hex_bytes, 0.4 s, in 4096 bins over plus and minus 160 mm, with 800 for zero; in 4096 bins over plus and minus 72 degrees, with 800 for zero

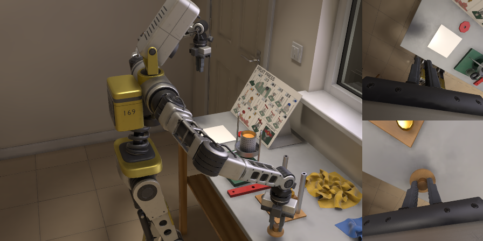R 326 1015 1073, 0 100 0, 90 0 -44, 21. L 88 752 1892, 0 100 0, 61 0 -79, 12. Base. Camera 1074, 0 48 88, 100 1 0

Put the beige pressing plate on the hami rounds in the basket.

B5C59A5A88018046C3DB2800800800800800800E32800800800
